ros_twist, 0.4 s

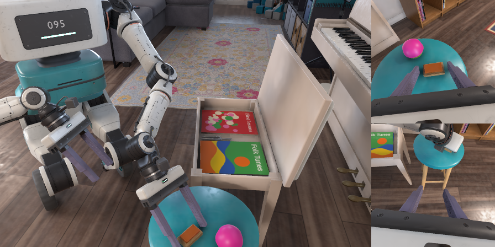R 443 -32 557, 51 36 -78, 58 -82 0, 60. L 714 90 477, 70 12 -71, 17 -99 0, 84. Camera 1058 -162 1106, -68 47 -56, 57 82 0

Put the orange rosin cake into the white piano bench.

right_twist: {linear: {x: 0.000, y: 0.000, z: 0.000}, angular: {x: 0.00, y: 0.00, z: 0.00}}
right_gripper: {position: 0.060}
left_twist: {linear: {x: 0.000, y: -0.001, z: 0.000}, angular: {x: 0.00, y: 0.00, z: 0.00}}
left_gripper: {position: 0.036}
